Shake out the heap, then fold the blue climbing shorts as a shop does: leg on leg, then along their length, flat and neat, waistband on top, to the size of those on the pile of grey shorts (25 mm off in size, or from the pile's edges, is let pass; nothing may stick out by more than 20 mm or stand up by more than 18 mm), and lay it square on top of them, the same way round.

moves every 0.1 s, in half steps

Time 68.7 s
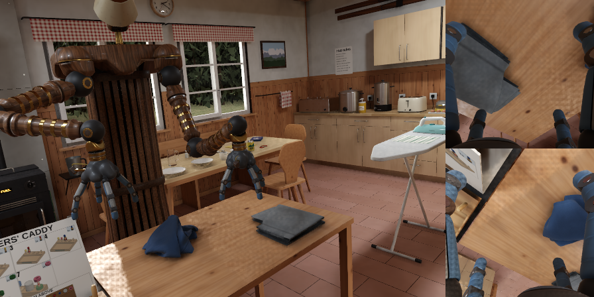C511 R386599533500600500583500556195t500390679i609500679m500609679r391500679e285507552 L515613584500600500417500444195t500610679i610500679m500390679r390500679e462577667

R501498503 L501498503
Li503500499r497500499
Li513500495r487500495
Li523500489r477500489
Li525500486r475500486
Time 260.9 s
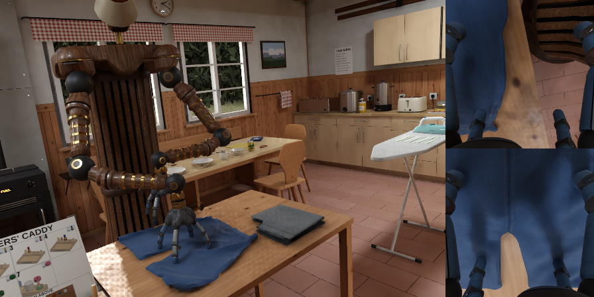C511 R446665570500600500481500402195t500390679i610500679m500610679r390500679e345572586 L418654641499600500406500534195t500610679i610500679m500390679r390500679e496574708

Rm500499500 L547498494
Rt500501500 L543498494
Rr500501500 L537504493
Ri500499500 L529512490
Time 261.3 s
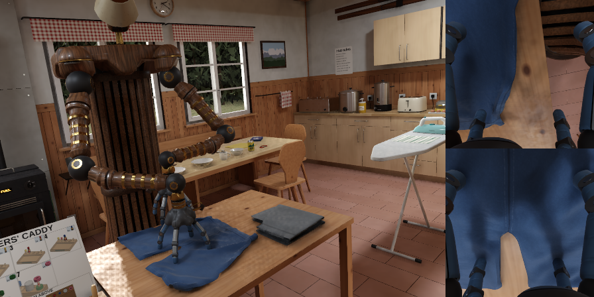C511 R446665570500600499481500402195t500390678i610500679m499609679r390500679e345572586 L427654639499600500406499534195t500610679i610500679m500390679r390500679e501570710

Rt500501501m501500501 L523526489
L520546490
Rr501500500 L515548496
L510530507
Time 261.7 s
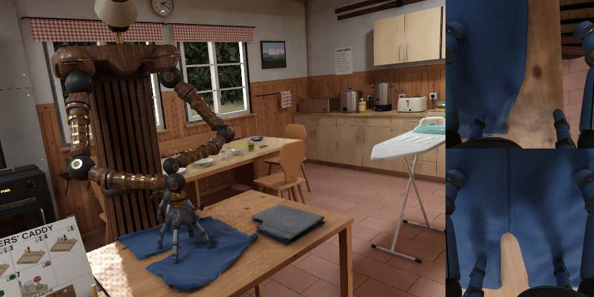C511 R446665570500600500481500402195t500390679i610500679m500610679r390500679e345572586 L431663638500600500406499534195t500610679i610500679m500390679r390500679e501570711

L502512523
L496504545
Ri500500501m500500499 L490500557
L485500559
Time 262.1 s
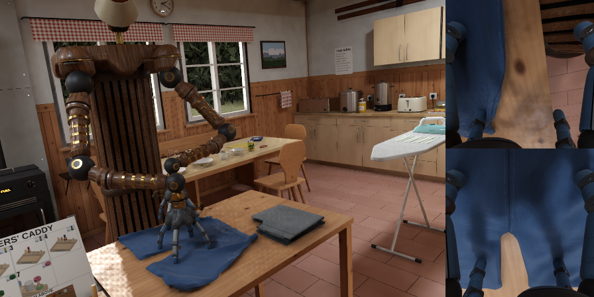C511 R446665570500600500481500402195t500390679i610500679m500610679r390500679e345572586 L430664647500600500406500534195t500610679i610500679m500390679r390500679e503568716

L485500559
Ri499500500 L485500559
L491496551e516486514
L503494537e521480501
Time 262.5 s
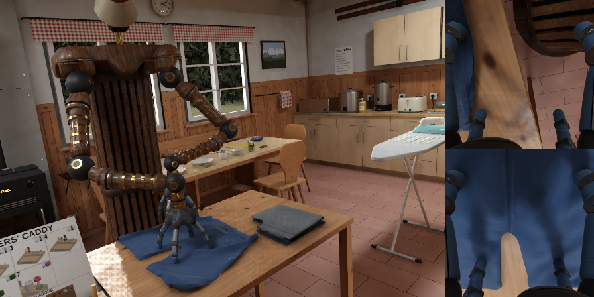C511 R446665570500600500481500402195t500390679i610500679m500610678r390500679e345572586 L428664659500600499406500534195t500610679i610500679m500390679r390500679e506566721

Ri499501500 L511482523e526476501
Rr500499501 L516462514
L519450511
Ri499500500m500500501 L521452512
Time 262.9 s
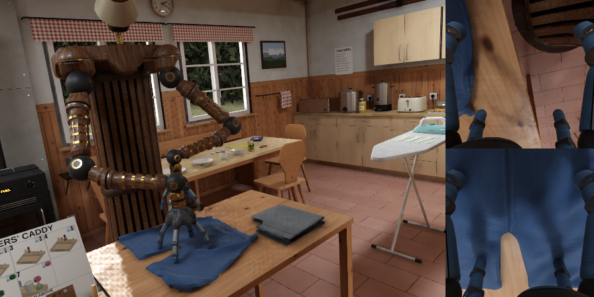C511 R446665570500600500481500402195t500390679i610500679m500610678r390500679e345572586 L432656662500600500406500534195t500610679i610500679m500390679r390500679e512560723

L525460512
Rr501500500 L529464509
Rm500499500 L531468508
L534468507
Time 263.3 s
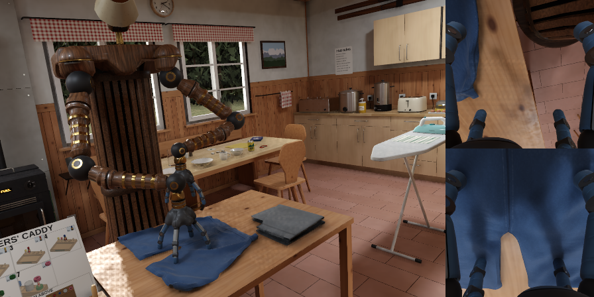C511 R446665570500600500481500402195t500391679i610500679m500610679r390500679e345572586 L439648664499600500406500534195t500610679i610500679m500390679r390500679e517554727

Rt500499500 L536470504
L539472501
Rr501500500 L541472502
L544474501
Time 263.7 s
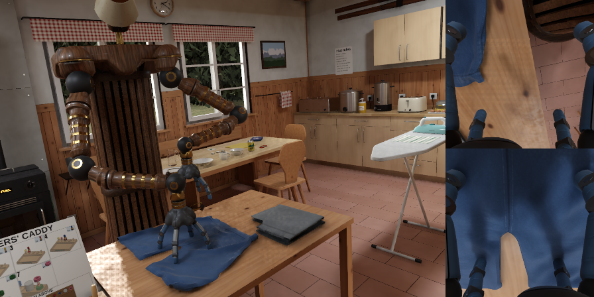C511 R446665570500600500481500402195t500390679i610500679m500610679r390500679e345572586 L448642665499600500406499534195t500610679i610500679m500390679r390500679e523546731

Rt500501500 L549478499e527456513
Rm500499500 L552480498
L547484498
L537488497
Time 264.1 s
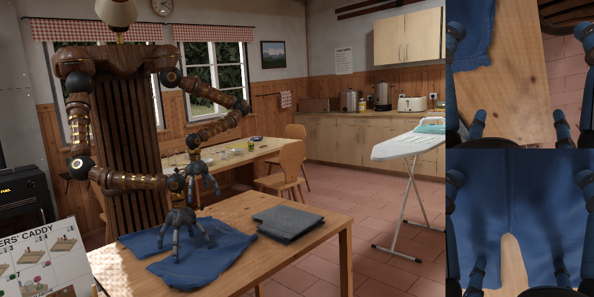C511 R446665570500600500481500402195t500390679i610500679m500610679r390500679e345572586 L460638664499600500406500534195t500610679i610500679m500390679r390500679e528537735

L521492499
L507496499
Ri499500501
L497500501
hold
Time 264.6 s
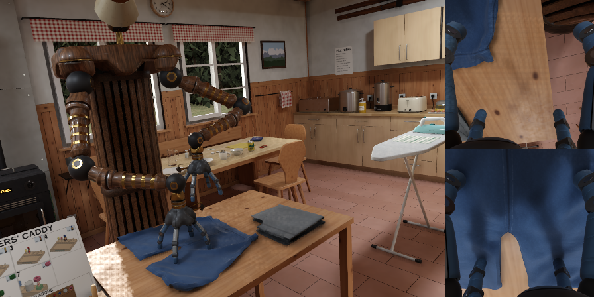C511 R446665570500600500481500402195t500390679i610500679m500610679r390500679e345572586 L462637664500600500406500534195t500610679i610500679m500390679r390500679e529535737

Rm500500501
Rt500501501
L496498500
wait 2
Rt500501500m500499500
Rr501501501
R497498501 L498498499
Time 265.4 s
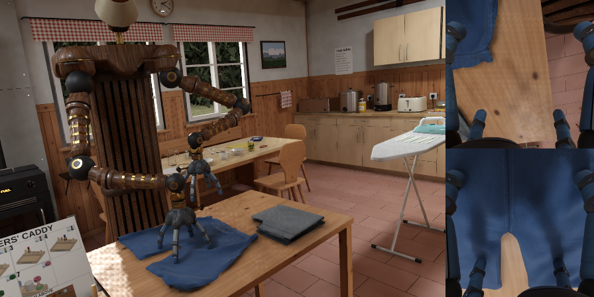C511 R446665570500600500481500402195t500390679i610500679m500610679r390500679e345572586 L462637664500600500406500534195t500610679i610500679m500390679r390500679e529535736

R497486501 L505490489
R498470499t500501500i499500500r501500500 L516478476
R498450495r500499500 L528466465
R496438494t500499500i501500500m500501500e496486480 L536456453e520468472
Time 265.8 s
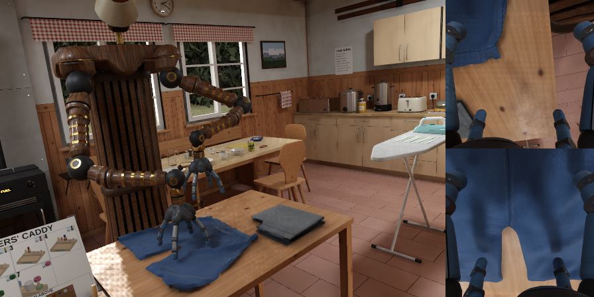C511 R446658570500600499481499402195t500391679i609500679m500609679r391500679e344572585 L465633659500600500406500534195t500610679i610500679m500390679r390500679e531532734

R497436492e498482477 L538454447e520466467
R497440488e502482477 L538456447e517468468
R498442481e504480478 L540460448e515472469
R498442472e506478474 L539460445e513474468
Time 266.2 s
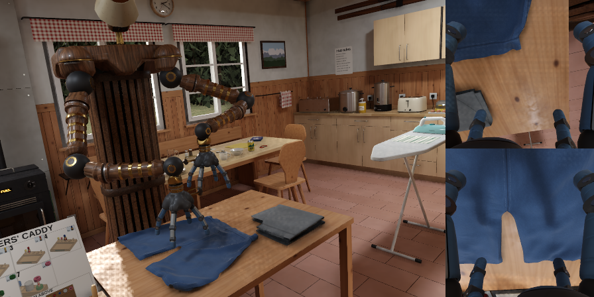C511 R446645567500600499481499402195t500390679i610500679m500610679r391500679e343568580 L475623647499600500406499534195t500610679i610500679m500390679r390500679e535525728

R498444462e507476472 L539464445e512476466
R498446457e507472470 L537468445e510478465
R497448450e508470469 L538474443e508482464
R496452447e510468469 L538478443e505484461
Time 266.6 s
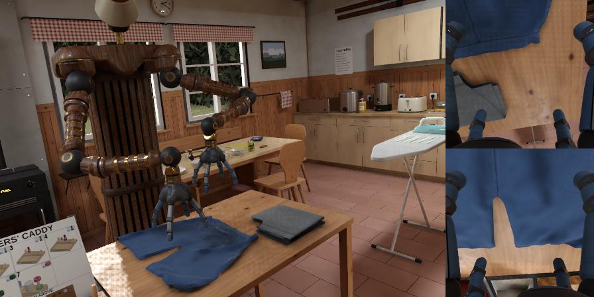C511 R446633557500600499481499402195t500390679i610500679m500610679r391500679e343563574 L484616635499600500406499534195t500610679i610500679m500390679r390500679e537520720

R495456445e512468470 L539480441498498499500e504488460
R498456444 L537482440498496499500e502490459
R500460445 L537484440498494499500
R499464446 L537484440
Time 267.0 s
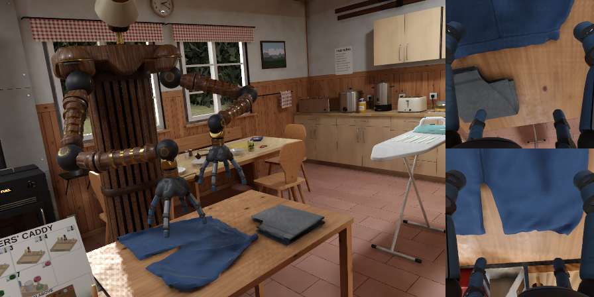C511 R447624544500600500481500402195t500390679i610500679m500610679r391500679e344556568 L493613621499600500405499531195t500610679i610500679m500390679r390500679e538517712

R499466446 L538486438501496498500
R499468446 L538486438501494498500e498490448
R500470445 L536488438498494499500e495492449
R500472445 L537488436498494499500e494492451
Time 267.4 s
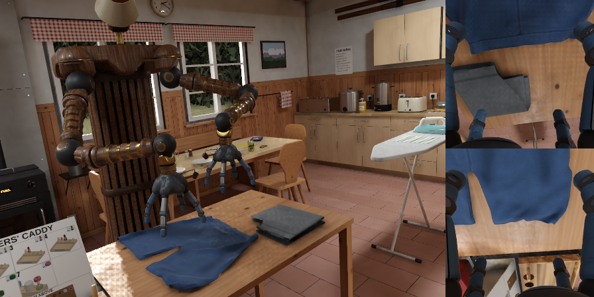C511 R447617532500600500481500402195t500390679i610500679m500610679r391500679e347550563 L502610607499600501404499528195t500610679i610500679m500390679r390500679e537516702

R500470440500502500500 L537488436498494499500e492494447
R501474441 L538488434498496499500e490496447
R502476439 L538490434499496497500e487496443
R501478436 L538492434499494497500e484496439
